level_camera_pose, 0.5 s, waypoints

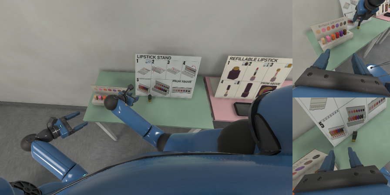R -81 677 410, 37 73 58, 84 2 -55, 43. L -373 669 259, 59 45 67, 68 18 -72, 69. Base. Camera 797, 0 86 51, 100 0 0
R480669352537573558584502445043 L407667315559545567568518428069 B500500500

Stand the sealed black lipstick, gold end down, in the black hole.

R498674355556568547565499424043
